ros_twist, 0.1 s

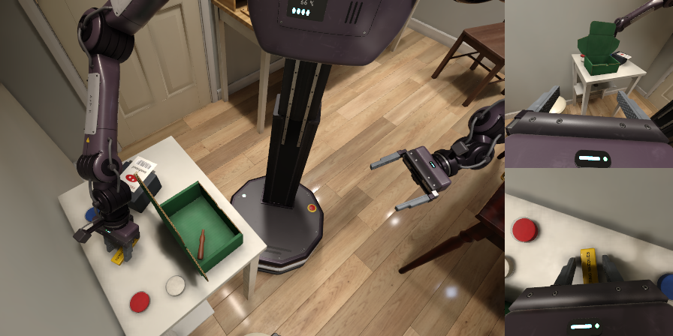R 467 -426 26, 38 -10 -92, -26 -97 0, 50. L 224 241 219, 43 -84 -33, -89 -46 4, 110. Base. Camera 636 -36 801, -56 -9 -83, -19 98 3

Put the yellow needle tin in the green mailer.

right_twist: {linear: {x: 0.007, y: -0.001, z: -0.021}, angular: {x: 0.02, y: 0.02, z: -0.04}}
right_gripper: {position: 0.050}
left_twist: {linear: {x: 0.000, y: 0.000, z: 0.000}, angular: {x: 0.00, y: 0.00, z: 0.00}}
left_gripper: {position: 0.110}
cmd_vel: {linear: {x: 0.000, y: 0.000}, angular: {z: 0.00}}
